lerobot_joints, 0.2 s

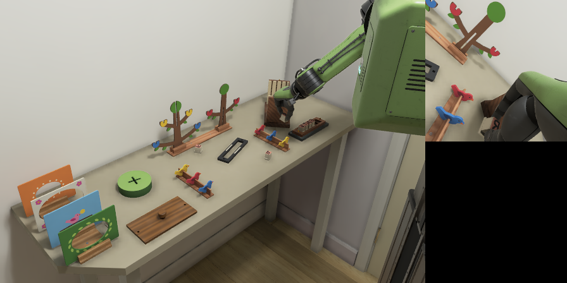R joints -48 71 101 -49 92, 273 -569 109, -11 -25 -96, 77 -64 8, 7, tips 15 30 125, 15 60 126, 7 45 62, -10 43 56. Torso joints 831. Base. Camera 242 752 818, 18 -82 -54, -97 -22 2
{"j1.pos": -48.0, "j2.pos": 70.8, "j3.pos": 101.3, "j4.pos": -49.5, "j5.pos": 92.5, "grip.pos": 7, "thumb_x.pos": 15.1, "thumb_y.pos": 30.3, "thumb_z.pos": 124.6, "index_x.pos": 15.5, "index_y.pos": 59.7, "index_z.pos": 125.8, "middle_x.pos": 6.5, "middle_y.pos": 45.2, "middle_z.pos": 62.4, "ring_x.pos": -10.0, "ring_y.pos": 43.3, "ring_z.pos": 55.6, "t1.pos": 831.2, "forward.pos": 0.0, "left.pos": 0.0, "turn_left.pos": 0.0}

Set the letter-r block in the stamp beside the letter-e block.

{"j1.pos": -48.0, "j2.pos": 70.8, "j3.pos": 101.3, "j4.pos": -49.4, "j5.pos": 92.4, "grip.pos": 0, "thumb_x.pos": 17.4, "thumb_y.pos": 45.3, "thumb_z.pos": 120.0, "index_x.pos": 17.6, "index_y.pos": 44.6, "index_z.pos": 120.6, "middle_x.pos": 6.5, "middle_y.pos": 45.2, "middle_z.pos": 62.2, "ring_x.pos": -10.0, "ring_y.pos": 42.9, "ring_z.pos": 56.0, "t1.pos": 831.2, "forward.pos": -0.1, "left.pos": 0.0, "turn_left.pos": 0.0}
